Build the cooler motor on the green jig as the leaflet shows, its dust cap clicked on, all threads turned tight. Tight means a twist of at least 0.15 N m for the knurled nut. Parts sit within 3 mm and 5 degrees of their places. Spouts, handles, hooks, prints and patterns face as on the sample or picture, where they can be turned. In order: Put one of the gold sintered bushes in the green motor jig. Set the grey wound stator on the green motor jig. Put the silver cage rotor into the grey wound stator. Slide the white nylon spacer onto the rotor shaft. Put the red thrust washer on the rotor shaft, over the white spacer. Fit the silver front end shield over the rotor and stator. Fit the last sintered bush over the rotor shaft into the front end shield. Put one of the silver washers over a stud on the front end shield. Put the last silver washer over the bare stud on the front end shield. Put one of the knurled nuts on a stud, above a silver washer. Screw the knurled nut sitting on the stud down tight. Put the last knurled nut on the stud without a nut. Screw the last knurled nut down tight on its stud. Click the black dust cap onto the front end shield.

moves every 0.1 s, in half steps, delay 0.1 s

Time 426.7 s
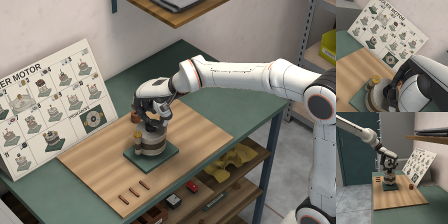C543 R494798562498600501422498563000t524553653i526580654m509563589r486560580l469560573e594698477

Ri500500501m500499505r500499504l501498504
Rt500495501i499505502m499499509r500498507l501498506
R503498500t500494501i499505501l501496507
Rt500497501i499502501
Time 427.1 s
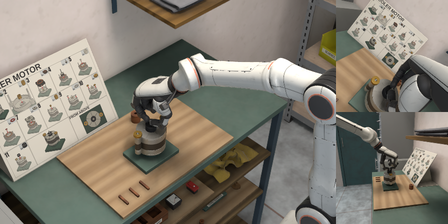C543 R494797562498600501422498563000t524551654i526582656m509562595r486559585l469557577e594698477

Rt500495500i499504500m500500503r500500503l501498504
Rt500491500i499509499m500500503r500500503l501500502
Rt500489501i499511499m500500503r500500503l500501502
Rt500493501m500500503r500500503
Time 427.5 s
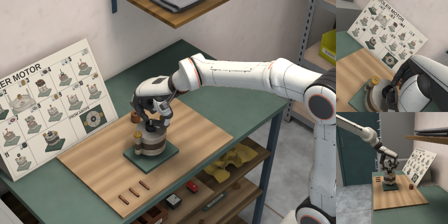C543 R494797562498600501422498563010t524544655i525589657m509562601r486558590l470554583e595698477

Rt500497499m500500503l500501501
Rm500500503r500499502
hold
hold
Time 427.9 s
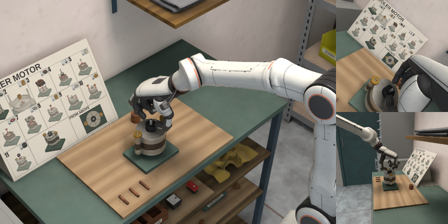C543 R494797562498600501422498563021t524537654i524597656m509562605r486558593l470555584e595698477

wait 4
R500504500
R501510498
R503514500
R503512500
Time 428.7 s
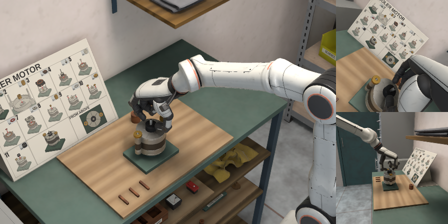C543 R494798562498600501422498563022t524536654i524597656m509562605r486557594l470555584e594698477

hold
R500502500
hold
hold
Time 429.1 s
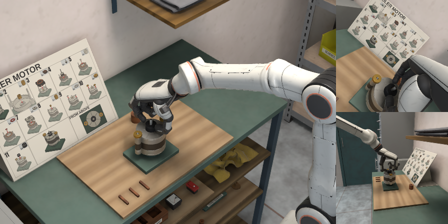C543 R494800562498600501422498563022t524536654i524597656m509562605r486557594l470555584e594698478

hold
Rt500505500i500496500
Rt500506500i500495500
hold
Rt500498500i501495500
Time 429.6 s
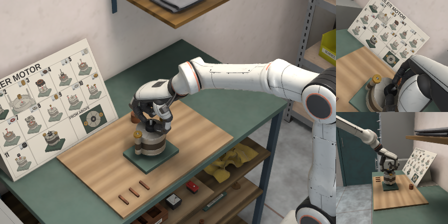C543 R494800562498600501422498563016t524540654i524593656m509562605r486557594l470555584e594698478

Ri501495500
Ri501495500
Rt500501500i500499499m500500499
Rt500504499i500498498m500500496r500501497l501501497
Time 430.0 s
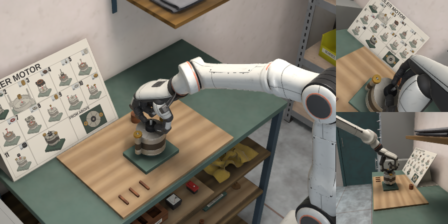C543 R494800562498600501422498563017t524538654i525590657m509562605r486557594l470555584e594698478

Rt500506498i500496497m500499495r500500496l501501496
Rm500500495r500500496
Rt501506499i501494499m500500495r500500496l501501496
Rm500500496r500500496
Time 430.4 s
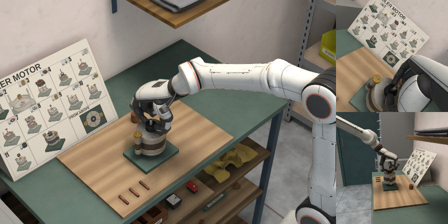C543 R494800562498600501422498563014t524540654i525590656m509562600r486557590l470556580e594698478

Rm500500496r500501496l500501497
Rm500500496r500501496l500501497
Ri501494497m500500496r500501496l500501497
Rm500500496r499501496l500501497
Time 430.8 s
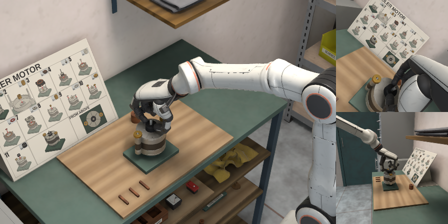C543 R494800562498600501422498563014t524540655i525589657m509562594r486558584l470558576e594698478

hold
R501498498t500506498m500501497r499501497l500501498
hold
R503496500m500502498r500502498
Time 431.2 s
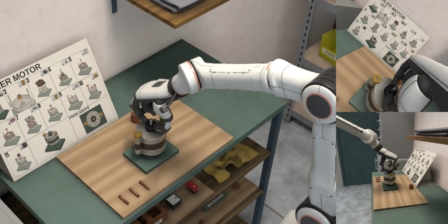C543 R494800562498600501422498563014t524540655i525589656m509562591r486559581l469559574e594698478

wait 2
Rt501505498i501495498
R501498498t500502499i500498499
Rt500499500i500501500r500499500
Ri500501500
Rt500498500i500502500
Rt500497500i500502500r500501500
R503498500t499495500i499505500m500499501l500500501
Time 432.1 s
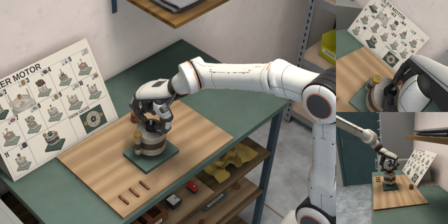C543 R494800562498600501422498563018t524538655i525591656m509564589r486559580l469560573e594698478

Rt499498500i499505500m500499507r500497504l500500504
Rm500499508r500498509l501497507
Rt500501500m500501510r500498507l500498504
Rm500500508l501497506
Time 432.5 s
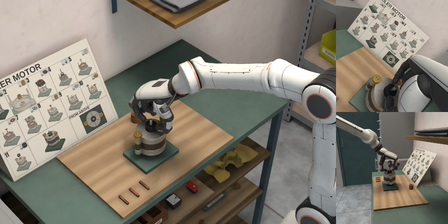C543 R494800562498600501422498563023t523536655i524597656m509563596r486557586l469558578e594698478

R501490498m500499507r500500503l501498504
R501478498m500499505l501498504
R503462500r500500503l501500503
R502448501r500500503
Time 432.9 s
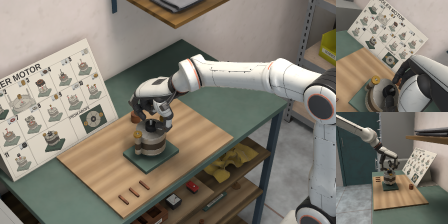C543 R494797562498600501422498563022t523536655i524597656m509562605r486557590l470555583e594698477

R502440501r500500503
R500442500
R501452498
R501460498
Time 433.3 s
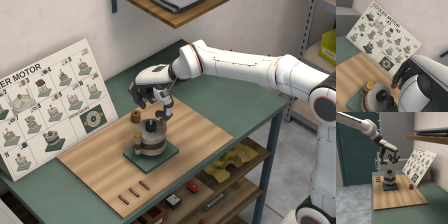C543 R494786562498600501422498563022t523536655i524597656m509562605r486557593l470556585e597697475

R502472501
R503484500
R503494500
hold
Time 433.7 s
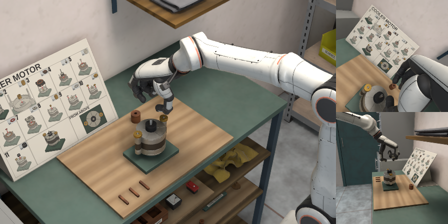C543 R494780562498600501422498563022t523536655i524597656m509562605r486557593l470556585e598697474

hold
hold
hold
hold
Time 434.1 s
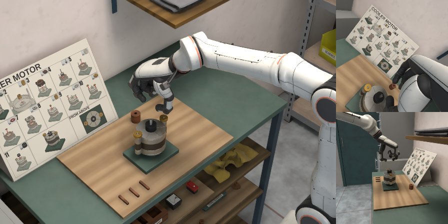C543 R494780562498600501422498563022t523536655i524597656m509562605r486557593l470556585e598697474

hold
hold
hold
hold
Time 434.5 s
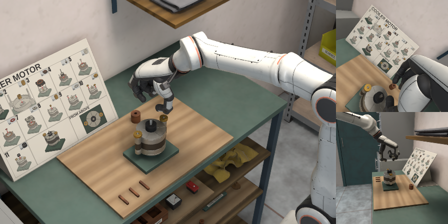C543 R494780562498600501422498563022t523536655i524597656m509562605r486557593l470556585e598697474

done
